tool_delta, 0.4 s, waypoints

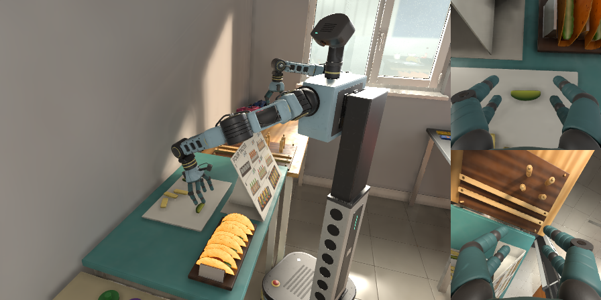R 288 481 1675, 0 100 0, 100 0 8, 53, tips 19 -35 131, 19 35 131, -19 35 131, -19 -35 131. L -84 705 1081, 38 92 -12, -30 0 -95, 84, tips 19 50 131, 19 -50 131, -19 -50 131, -19 50 131. Base. Camera 1629, 0 42 91, 100 -1 0

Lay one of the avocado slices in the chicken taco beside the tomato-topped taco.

R500500500500500500501t500500500i500500500m500500500r500500500 L478501551500500500501t500499500i500500500m500500500r500500500 B500500500
